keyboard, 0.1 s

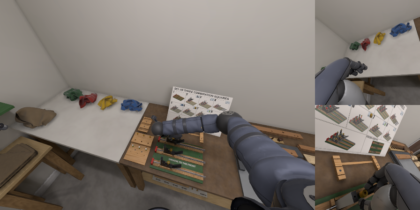R 106 665 407, 8 100 2, 89 -8 45, 11, tips 15 29 124, 16 65 126, 6 43 69, -10 41 61, -22 40 57. L -436 267 141, 0 100 0, 24 0 -97, 96, tips 15 12 123, 21 -106 124, 4 -106 125, -13 -107 122, -28 -104 102. Base. Camera 746, 0 68 74, 100 0 0

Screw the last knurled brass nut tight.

R> a1 r1 w1 q5 x1
